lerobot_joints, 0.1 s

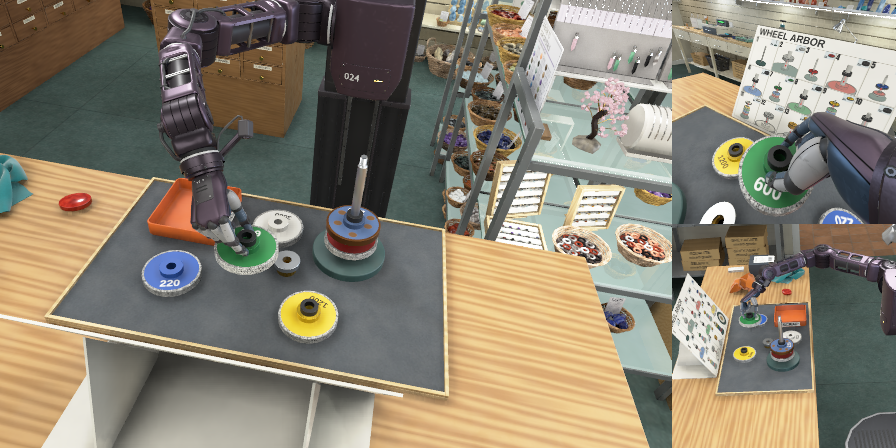R joints 96 36 -103 62 116 -40 21, 672 -130 139, -5 51 -86, 100 9 -1, 21, tips 13 16 104, 13 61 105, 5 38 53, -8 36 47, -18 35 43. Torso joints 656. Base. Camera 1192 36 661, -75 -4 -66, -14 99 10
{"j1.pos": 96.1, "j2.pos": 36.0, "j3.pos": -102.7, "j4.pos": 61.7, "j5.pos": 115.8, "j6.pos": -40.1, "j7.pos": 21.5, "grip.pos": 25, "thumb_x.pos": 12.7, "thumb_y.pos": 16.2, "thumb_z.pos": 104.3, "index_x.pos": 13.0, "index_y.pos": 61.2, "index_z.pos": 105.3, "middle_x.pos": 5.3, "middle_y.pos": 37.6, "middle_z.pos": 52.6, "ring_x.pos": -8.3, "ring_y.pos": 35.8, "ring_z.pos": 47.1, "little_x.pos": -18.4, "little_y.pos": 34.6, "little_z.pos": 43.1, "t1.pos": 655.7, "forward.pos": 0.0, "left.pos": 0.0, "turn_left.pos": 0.0}

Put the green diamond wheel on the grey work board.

{"j1.pos": 89.0, "j2.pos": 34.8, "j3.pos": -100.4, "j4.pos": 56.9, "j5.pos": 116.8, "j6.pos": -37.0, "j7.pos": 15.2, "grip.pos": 6, "thumb_x.pos": 14.6, "thumb_y.pos": 35.9, "thumb_z.pos": 99.3, "index_x.pos": 15.2, "index_y.pos": 42.2, "index_z.pos": 100.3, "middle_x.pos": 5.3, "middle_y.pos": 37.6, "middle_z.pos": 52.5, "ring_x.pos": -8.3, "ring_y.pos": 35.9, "ring_z.pos": 46.8, "little_x.pos": -18.2, "little_y.pos": 34.6, "little_z.pos": 43.1, "t1.pos": 654.9, "forward.pos": -0.1, "left.pos": 0.1, "turn_left.pos": 0.0}
